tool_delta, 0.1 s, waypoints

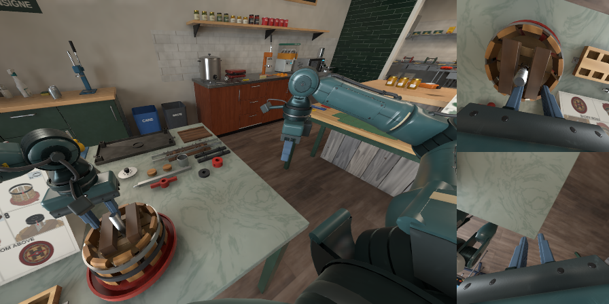R 178 274 388, 0 100 -1, 38 0 92, 21. L -307 353 221, 0 100 0, -86 0 -51, 35. Base. Camera 528, 0 57 83, 100 0 0

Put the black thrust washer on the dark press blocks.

R535520518500500483499 L502505461 B500500500
